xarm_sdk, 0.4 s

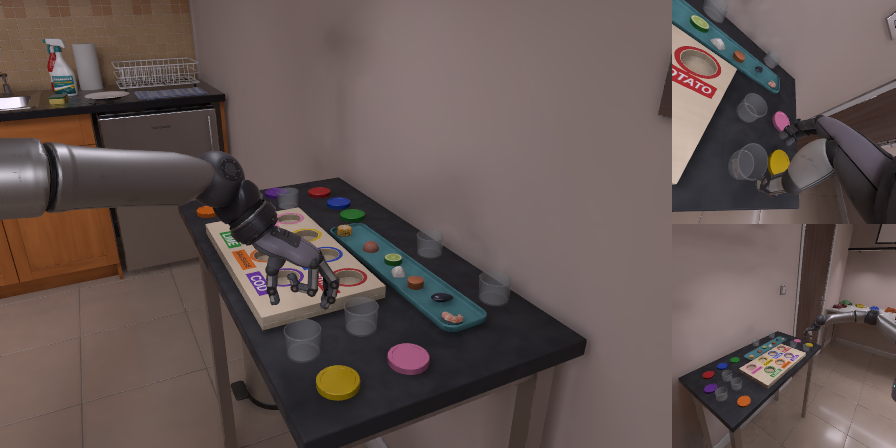R 649 -294 956, -1 0 -100, 88 -47 -1, 56, tips 13 5 105, 20 74 105, 5 74 105, -8 34 56. Base. Camera 437 -885 1336, 38 84 -40, 91 -42 -2
arm.set_servo_cartesian([649.1, -294.4, 955.8, -179.6, 0.3, 62.1])
arm.set_gripper_position(595)
arm.move_thumb(12.8, 4.8, 104.6)
arm.move_index(19.8, 73.7, 105.4)
arm.move_middle(5.1, 74.0, 105.3)
arm.move_ring(-7.9, 33.6, 55.8)
base.move(0.0, 0.0, 0.0)

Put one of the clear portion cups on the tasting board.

arm.set_servo_cartesian([649.7, -294.5, 917.8, -179.6, 0.3, 61.2])
arm.set_gripper_position(600)
arm.move_thumb(12.8, 4.0, 104.6)
arm.move_index(19.8, 73.8, 105.4)
arm.move_middle(5.2, 74.5, 105.3)
arm.move_ring(-7.9, 33.6, 55.7)
